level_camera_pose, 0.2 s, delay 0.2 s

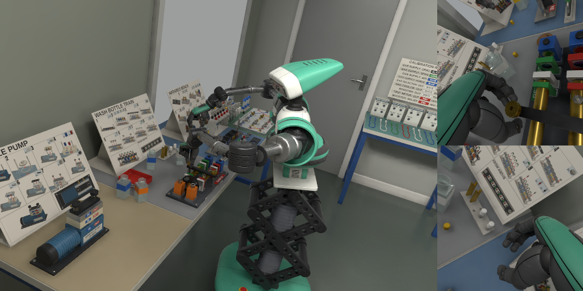R 4 745 1806, 1 100 1, -99 1 -13, 29, tips 15 25 124, 24 68 126, 6 69 125, -10 41 66, -21 39 60. L 0 787 1470, 0 100 0, 27 0 -96, 26, tips 15 -27 124, 24 -68 125, 7 -68 125, -10 -40 65, -21 -39 59. Base. Camera 882, 7 42 91, 99 -17 0
R501686701501600501401501487029t500500500i500500500m500500500r500500500l500500500 L500697618500600500527500404026t500500500i500500500m500500500r500500500l500500500 B500500500

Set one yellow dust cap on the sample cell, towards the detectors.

R501686701501600501401501487028l500499500 L501697618500600500579500439026i500501500m499501500
